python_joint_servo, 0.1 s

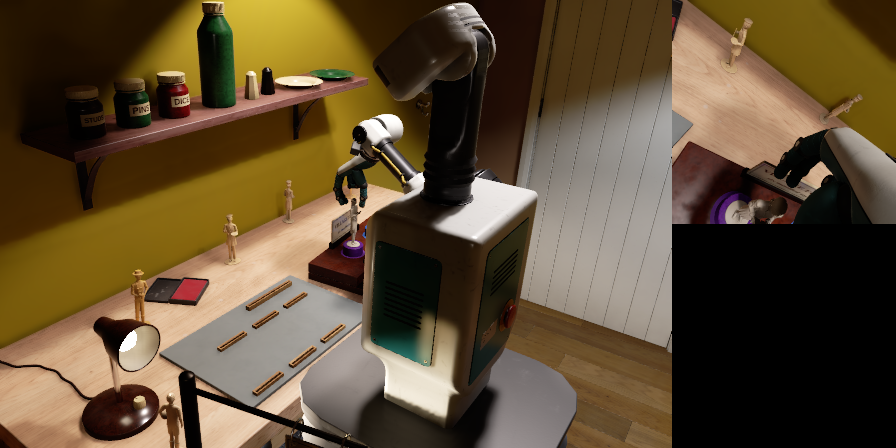R joints 38 49 80 48 -91 -6, 505 -547 1090, -13 2 -99, 99 -2 -13, 44, tips 15 17 125, 24 76 125, 6 76 125, -10 40 66, -21 39 59. Torso joints 433. Base. Camera -307 642 1684, 53 -73 -42, -80 -60 2
arm.servo_j([0.657, 0.848, 1.388, 0.831, -1.586, -0.113])
arm.gripper.move(0.044)
arm.move_thumb(0.015, 0.017, 0.125)
arm.move_index(0.024, 0.076, 0.125)
arm.move_middle(0.006, 0.076, 0.125)
arm.move_ring(-0.010, 0.040, 0.066)
arm.move_little(-0.021, 0.039, 0.059)
torso.move(0.433)
base.move(0.000, 0.000, 0.000)

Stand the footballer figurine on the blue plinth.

arm.servo_j([0.672, 0.848, 1.503, 0.814, -1.659, -0.074])
arm.move_thumb(0.015, 0.017, 0.124)
arm.move_index(0.023, 0.076, 0.125)
arm.move_middle(0.006, 0.076, 0.126)
arm.move_little(-0.020, 0.040, 0.059)
